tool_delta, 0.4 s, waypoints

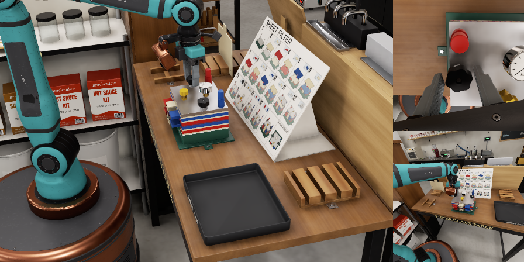R -47 763 1548, 0 100 0, 45 0 -89, 44. Camera 897, -2 52 85, 100 4 0

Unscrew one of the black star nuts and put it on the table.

R500501500500500542456
